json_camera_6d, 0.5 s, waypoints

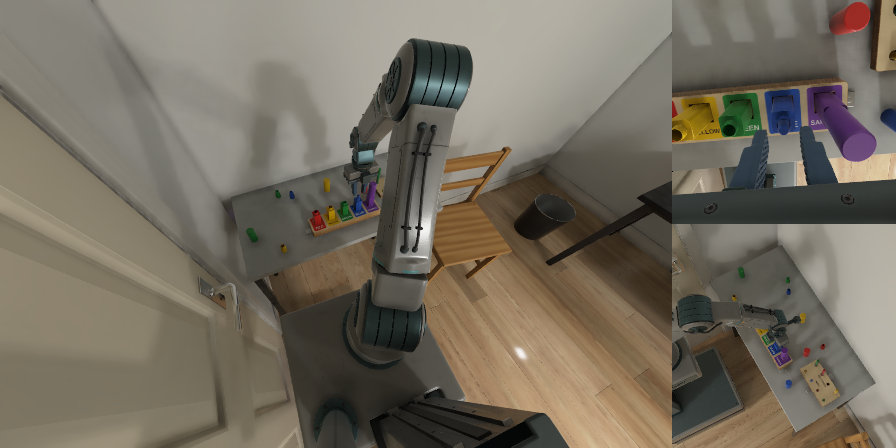R 86 -125 858, 1 57 82, 92 -32 21, 28. Base. Head -19 55. Camera 774, 0 -57 -82
{"arm": {"position": [0.086, -0.125, 0.858], "rotation": [-0.387, -0.759, 0.525, 0.922, -0.323, 0.213], "gripper": 0.028}, "base": [0.000, 0.000, 0.000], "head": [-0.330, 0.966]}

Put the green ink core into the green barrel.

{"arm": {"position": [0.141, -0.218, 0.883], "rotation": [-0.385, -0.756, 0.530, 0.923, -0.318, 0.218], "gripper": 0.028}, "base": [0.000, 0.000, 0.001], "head": [-0.330, 0.966]}
